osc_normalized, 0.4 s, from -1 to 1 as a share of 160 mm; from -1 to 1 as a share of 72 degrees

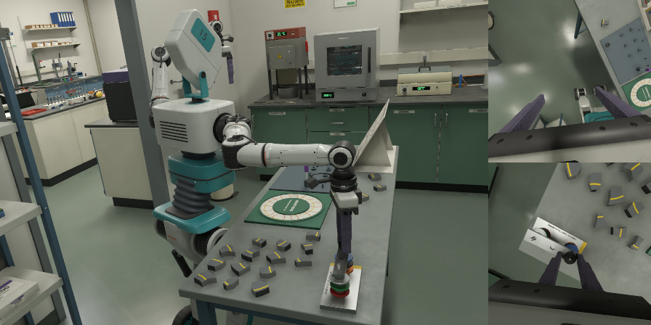R -83 -742 932, -1 0 -100, 73 68 -1, 39. L 437 243 1277, 0 0 -100, 0 -100 0, 128. Base. Camera -918 -1236 1519, 66 67 -32, 69 -72 -10

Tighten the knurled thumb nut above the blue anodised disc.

[-0.001, -0.001, -0.006, 0.002, -0.002, 0.584, 0.39, 0.000, 0.000, 0.000, 0.000, 0.000, 0.000, -1.00, 0.000, 0.000, 0.000]
